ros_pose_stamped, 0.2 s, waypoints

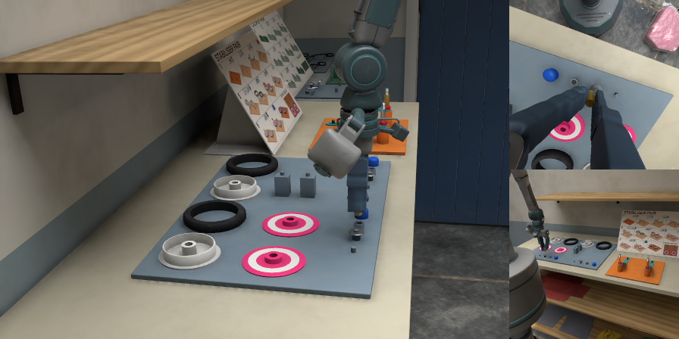R 524 -6 77, 1 1 -100, 34 94 1, 12. Base. Camera 818 1022 536, -10 -93 -34, -99 13 -5
pose: {position: {x: 0.5236, y: -0.0057, z: 0.0768}, orientation: {x: 0.171, y: 0.985, z: 0.004, w: 0.006}}
gripper: {position: 0.0124}
base: {forward: 0.0000, left: 0.0000, turn_left: 0.000}

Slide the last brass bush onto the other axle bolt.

pose: {position: {x: 0.4816, y: -0.1076, z: 0.0982}, orientation: {x: 0.175, y: 0.985, z: 0.004, w: 0.007}}
gripper: {position: 0.0000}
base: {forward: 0.0001, left: 0.0002, turn_left: 0.000}
